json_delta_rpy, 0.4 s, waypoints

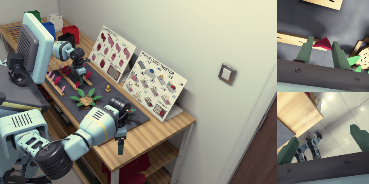R 420 -471 208, 0 0 -100, -35 -94 0, 110. L 536 209 72, 1 -1 -100, 8 -100 1, 39. Base. Camera 14 -1089 1062, 50 62 -61, 82 -57 9

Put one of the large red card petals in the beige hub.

{"left": {"position": {"x": 0.0, "y": 0.0, "z": 23.4}, "grip": 0.35}}
